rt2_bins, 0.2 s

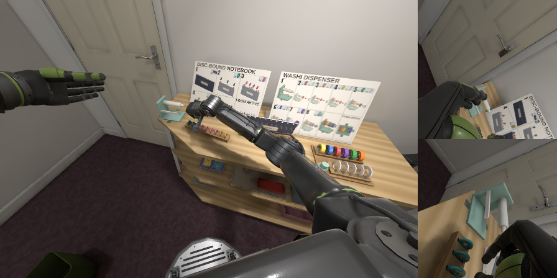R 681 -97 86, 44 -22 -87, 68 72 16, 5, tips 15 32 125, 15 61 125, 6 44 75, -10 40 66, -21 39 59. L 522 172 389, 39 -90 -20, -83 -43 35, 96, tips 15 12 123, 21 -106 124, 4 -106 125, -13 -107 122, -28 -104 102. Base. Camera 101 -18 545, 66 -17 -73, -24 -97 0

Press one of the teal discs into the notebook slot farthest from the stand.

0 129 127 117 128 128 128 242 128 128 128 128 128 128 128 128 128 128 128 128 128 128 128 128 128 128 128 128 128 0 128 128 128 128 128 128 128 128 128 128 128 128 128 128 128 128 128 128
